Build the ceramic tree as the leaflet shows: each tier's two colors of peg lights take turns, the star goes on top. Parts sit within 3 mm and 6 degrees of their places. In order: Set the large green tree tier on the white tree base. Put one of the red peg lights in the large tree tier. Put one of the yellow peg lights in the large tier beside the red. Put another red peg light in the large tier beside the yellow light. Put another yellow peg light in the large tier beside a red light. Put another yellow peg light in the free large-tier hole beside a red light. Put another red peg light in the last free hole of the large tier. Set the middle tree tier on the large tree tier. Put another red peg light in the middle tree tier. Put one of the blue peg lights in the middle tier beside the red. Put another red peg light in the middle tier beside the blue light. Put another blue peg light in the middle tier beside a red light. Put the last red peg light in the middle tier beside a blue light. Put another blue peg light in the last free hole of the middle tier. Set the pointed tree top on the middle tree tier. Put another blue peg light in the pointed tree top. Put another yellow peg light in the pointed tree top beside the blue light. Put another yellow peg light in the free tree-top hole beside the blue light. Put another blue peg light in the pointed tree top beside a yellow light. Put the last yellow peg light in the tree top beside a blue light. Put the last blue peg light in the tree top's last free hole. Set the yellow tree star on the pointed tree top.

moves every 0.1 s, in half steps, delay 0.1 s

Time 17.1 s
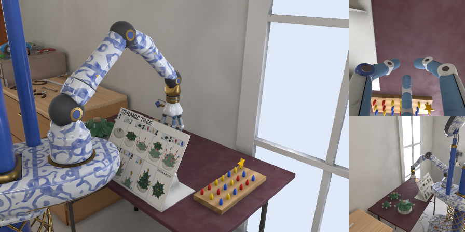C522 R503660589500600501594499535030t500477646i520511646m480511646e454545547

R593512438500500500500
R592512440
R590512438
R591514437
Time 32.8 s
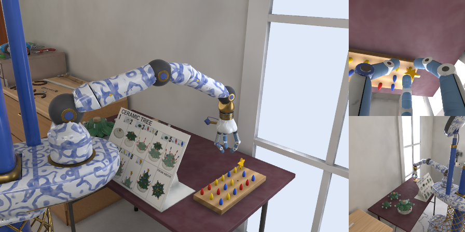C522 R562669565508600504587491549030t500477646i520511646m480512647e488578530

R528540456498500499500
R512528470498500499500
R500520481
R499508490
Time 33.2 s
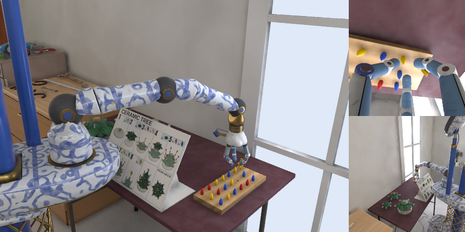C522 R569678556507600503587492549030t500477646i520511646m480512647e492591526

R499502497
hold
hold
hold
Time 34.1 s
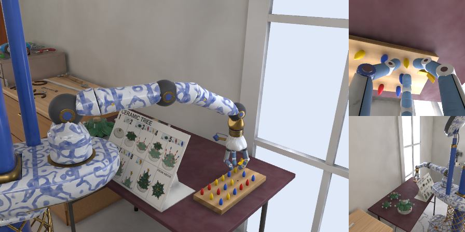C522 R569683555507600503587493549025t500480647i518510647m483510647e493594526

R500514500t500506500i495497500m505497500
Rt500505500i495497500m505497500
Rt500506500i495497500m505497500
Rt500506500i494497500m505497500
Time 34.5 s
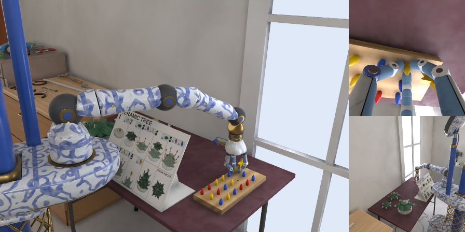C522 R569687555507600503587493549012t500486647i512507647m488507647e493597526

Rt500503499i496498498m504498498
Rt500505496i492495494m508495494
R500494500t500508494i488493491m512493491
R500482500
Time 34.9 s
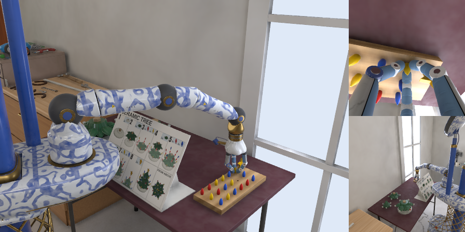C522 R569687555507600503587493549009t500487647i511506647m489506647e493596526

R500464500i489494494m511494494
R500452500m511495494
R498466499
hold
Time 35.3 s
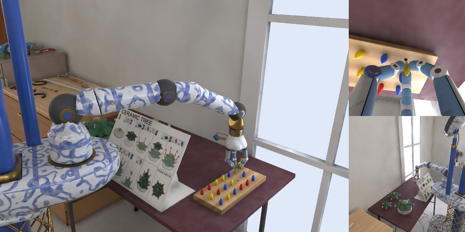C522 R569680555507600503587492549008t500487646i511506646m490505646e492591526

hold
hold
hold
R501484503
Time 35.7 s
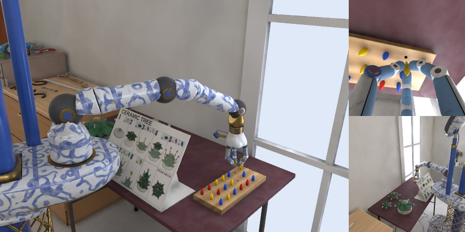C522 R569679555507600503587493549008t500488646i511506646m490506646e492590526

R500466504
R496446507
R488430511503500499500
R476418520
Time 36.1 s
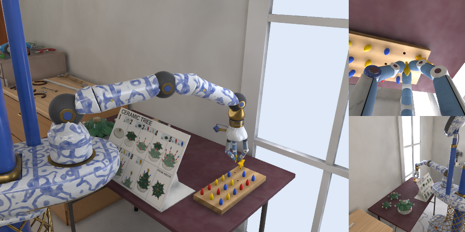C522 R568670556507600503587492549008t500488646i511506646m490506646e491585526

R462410526502500501500
R450412530503500502500
R440418536504500500500
R432426538504500500500
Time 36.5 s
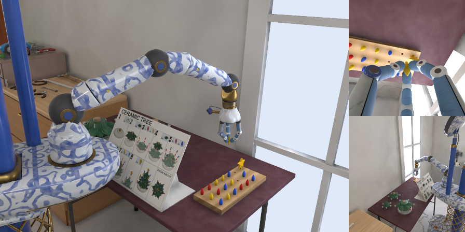C522 R559651562507600506587490549008t500488646i511506646m490506646e485566526

R425434541
R422442541503500502500
R419448544504500500500
R414452543504500500500
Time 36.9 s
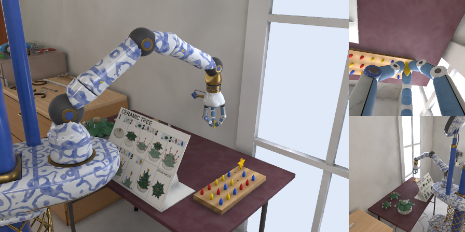C522 R540636572508599510586488549008t500488646i511506646m490506646e470544527

R411456544504500500500
R411462544504500500500
R409468544504500500500
R407472543506498501500
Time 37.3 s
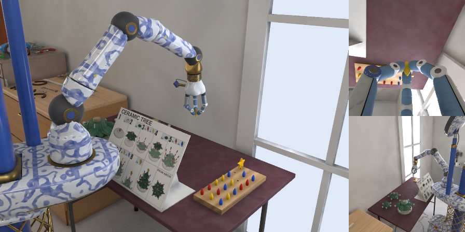C522 R523629580509599513586486548008t500488646i511506646m490506646e460536527

R405474542
R405478539503500502500
R405482542504500500500
R404486541506500501500
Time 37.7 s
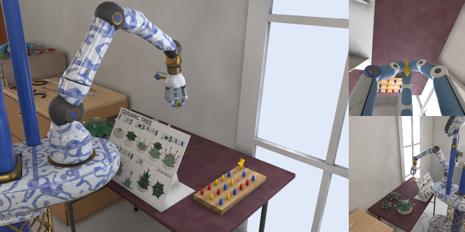C522 R499623591509598517586484548008t500488646i511506646m490506646e445526526

R402490540506500501500
R402494540504500500500
R402496540506500499500
R401500537507500500500
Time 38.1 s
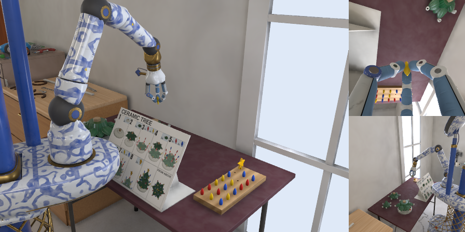C522 R480622598509597520586482547008t500488646i511506646m490506646e437523525

R401504535
R401508535504500500500
R401514535507500500500
R400518532
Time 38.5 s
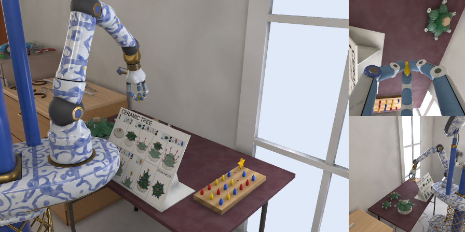C522 R456623607510596525586479546008t500488646i511506646m490506646e427521526

R399522529504498500500
R400528527504498500500
R402532524506500499500
R404538522506500499500
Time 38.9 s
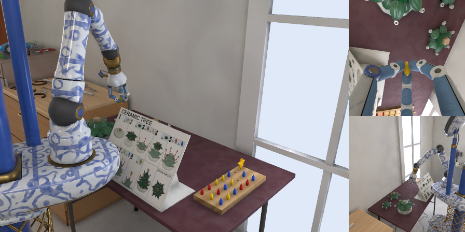C522 R436628612510596528586478546008t500488646i511506646m490506646e423521529

R407546517504500500500
R411554515506500501500
R415560508
R419568501504500500500
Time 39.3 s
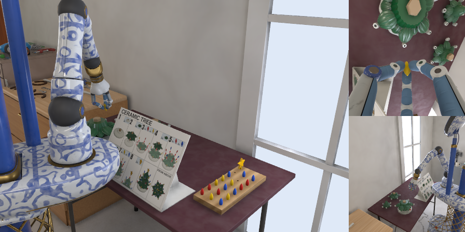C522 R414641616510594531586476545008t500488646i511506646m490506646e412526538

R427574497504500500500
R438578490504500500500
R448580484
R461570483503500499500
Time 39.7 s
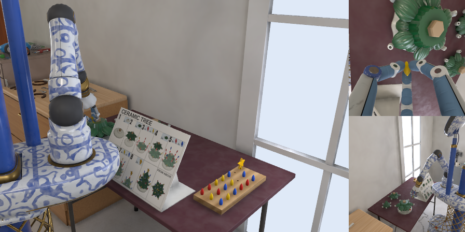C522 R399658614510594533586475544008t500488646i511506646m490506646e398533547

R475558484503500499500
R485540486
R494524491
R498510496
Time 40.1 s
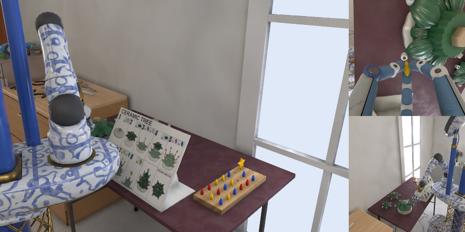C522 R396667612510593534586474544008t500488646i511506646m490506646e389538550

R498502499i488494493m510495495
hold
hold
R502508501502498501500
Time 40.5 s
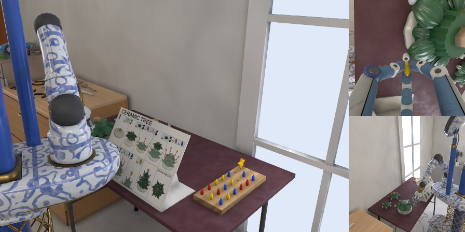C522 R395668611510593535586474544008t500488646i511506646m489506646e387539550

R502516504503498502500
R501520506
R501518506
R501516506
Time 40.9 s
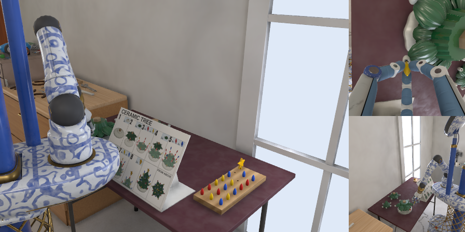C522 R396672613509593536586474544008t500488646i511506646m489506646e385542553

R501514506
R501510503
hold
hold
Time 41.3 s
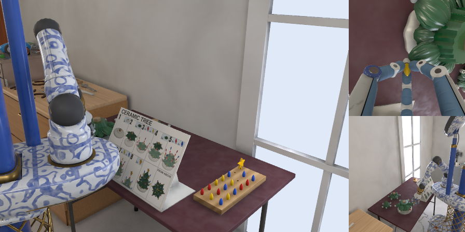C522 R396674613509593536586474544008t500488646i511506646m489506646e385544554

hold
R500498500t500504498i494497497m505497497
R501496498t500499500i499500500m501500500
R501496498i501500500m499501500
Rt500498500i501501500m499501500
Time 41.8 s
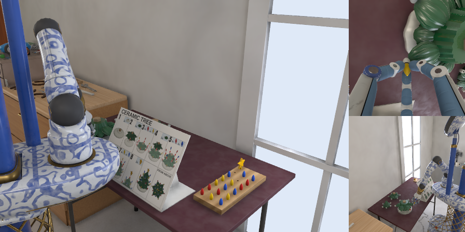C522 R396674613509593536586474544011t500486646i512507647m488506647e385543554

R500496500t500498500i502501500m498501500
R499494497t500497500i502501500m498501500
R499488494t500492500i507504500m493505500
R500480493t500493500m493504500
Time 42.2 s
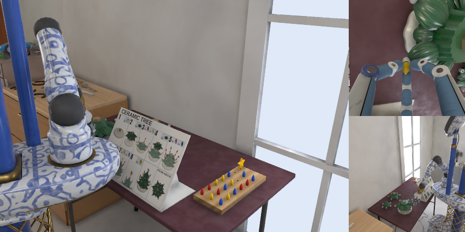C522 R396673613509593536586474544015t500484646i514508647m487507647e385543554

R500468493
R498462492i503502500
R499476494m499501500
R501492498
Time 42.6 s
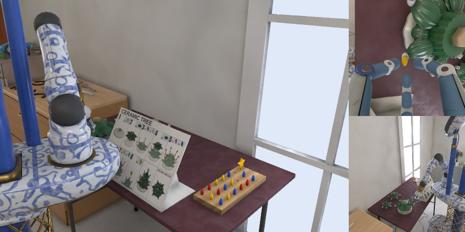C522 R395666611509593536586474544029t500477646i520511647m480511647e388537549

hold
hold
R498484496499500502500
R495466492
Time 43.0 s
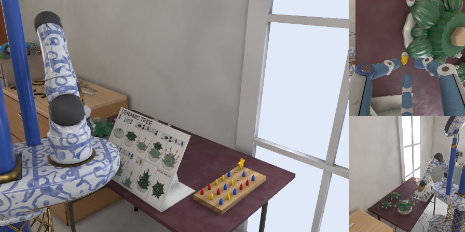C522 R395665611509593536586475544030t500477646i520511647m480511647e389536548

R499446487
R504430482498502499500
R517416473496502500500
R531410465494502501500
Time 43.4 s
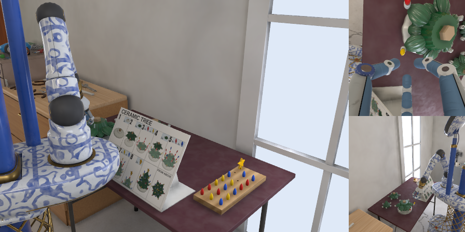C522 R396653608509593535586475544030t500477646i520511647m480512647e394530541

R549414460
R563422457497504501500
R572432456494504501500
R581442454493504500500
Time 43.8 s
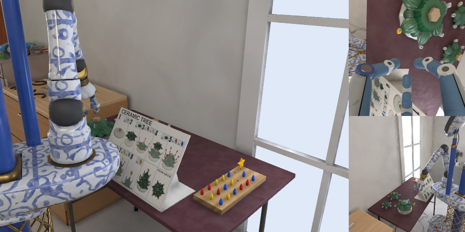C522 R407635599509594533587477543030t500477646i520512647m480512647e408519523

R587452455
R591458456494504501500
R594466455494504501500
R597472454493504500500
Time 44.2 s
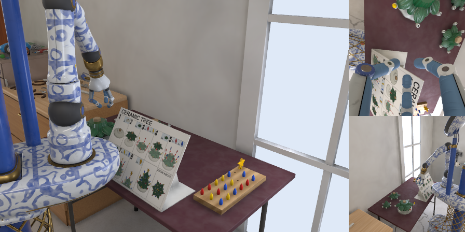C522 R429624588509595529588479542030t500477646i520512647m480512647e414515505

R600476456493504500500
R602480458493504500500
R602486458494504499500
R600490456494504499500
